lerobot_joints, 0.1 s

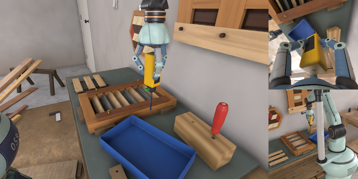R joints 7 29 90 -2 57 40, 525 -76 1022, -3 -4 -100, 70 -72 1, 41, tips 0 -27 146, 23 14 145, -26 17 146. Torso joints 303. Base. Camera 268 -468 1207, 39 79 -47, 90 -44 0
{"j1.pos": 7.0, "j2.pos": 29.0, "j3.pos": 89.7, "j4.pos": -2.4, "j5.pos": 56.8, "j6.pos": 40.3, "grip.pos": 29, "thumb_x.pos": 0.0, "thumb_y.pos": -26.6, "thumb_z.pos": 145.8, "index_x.pos": 23.0, "index_y.pos": 14.0, "index_z.pos": 144.9, "middle_x.pos": -26.5, "middle_y.pos": 17.4, "middle_z.pos": 146.3, "t1.pos": 303.4, "forward.pos": 0.0, "left.pos": 0.0, "turn_left.pos": 0.0}

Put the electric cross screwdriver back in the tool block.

{"j1.pos": 9.6, "j2.pos": 35.1, "j3.pos": 78.2, "j4.pos": -2.5, "j5.pos": 61.9, "j6.pos": 42.1, "grip.pos": 18, "thumb_x.pos": 0.0, "thumb_y.pos": 0.5, "thumb_z.pos": 132.7, "index_x.pos": -6.8, "index_y.pos": -3.3, "index_z.pos": 126.6, "middle_x.pos": 8.1, "middle_y.pos": -4.7, "middle_z.pos": 125.3, "t1.pos": 303.5, "forward.pos": 0.0, "left.pos": 0.0, "turn_left.pos": 0.0}
